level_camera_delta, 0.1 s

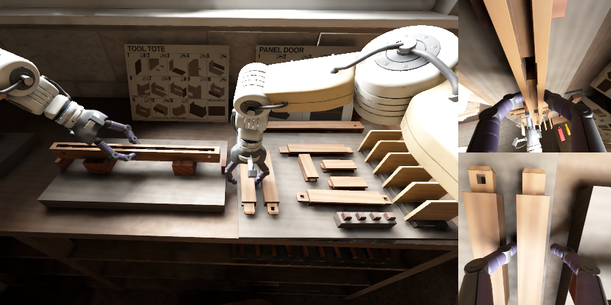R 51 471 355, 0 100 0, -100 0 0, 50, tips 0 -34 146, 0 33 147. L -272 385 401, 59 80 11, 5 -18 98, 19, tips 0 17 146, 0 -18 146. Base. Head -8 44. Camera 501, 0 70 71, 100 0 0

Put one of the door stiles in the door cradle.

R500500500500500500501t500501500i500501500 L502502504491500502485t500469484i500545468
